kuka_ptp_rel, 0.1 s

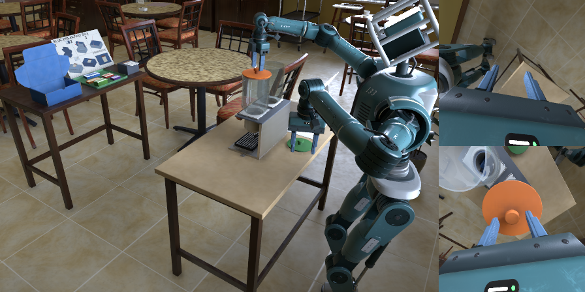R joints 119 36 -111 54 -69 100 -24, 574 -332 453, 1 0 -100, -63 77 -1, 56. L joints 117 71 -94 127 -70 102 -30, 330 279 392, -1 0 -100, 100 4 -1, 55. Torso joints 464. Base. Camera 362 1337 1009, 20 -84 -51, -97 -23 1

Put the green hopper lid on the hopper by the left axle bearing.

R: PTP_REL {A1 1.34, A2 1.33, A3 0.22, A4 2.43, A5 0.11, A6 0.76, A7 1.18}
L: PTP_REL {A1 0.02, A2 -0.02, A3 0.01, A4 0.03, A5 0.02, A6 0.01, A7 0.05}
